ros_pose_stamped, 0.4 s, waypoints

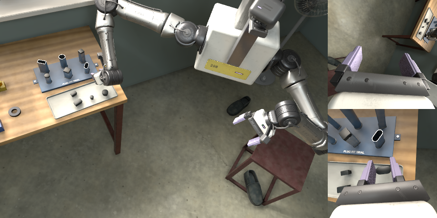R 188 -607 78, -43 -60 -67, -81 58 0, 37. L 427 83 318, 17 -54 -83, -51 -77 39, 94. Camera 968 -264 1175, -53 2 -85, -22 96 16
right_pose: {position: {x: 0.1883, y: -0.6071, z: 0.0782}, orientation: {x: 0.419, y: -0.812, z: 0.186, w: 0.361}}
right_gripper: {position: 0.0372}
left_pose: {position: {x: 0.4267, y: 0.0829, z: 0.3182}, orientation: {x: 0.927, y: -0.232, z: 0.154, w: 0.251}}
left_gripper: {position: 0.0940}

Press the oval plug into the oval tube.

right_pose: {position: {x: 0.1560, y: -0.6482, z: 0.1031}, orientation: {x: 0.605, y: -0.685, z: 0.268, w: 0.306}}
right_gripper: {position: 0.0275}
left_pose: {position: {x: 0.4267, y: 0.0830, z: 0.3182}, orientation: {x: 0.927, y: -0.231, z: 0.154, w: 0.251}}
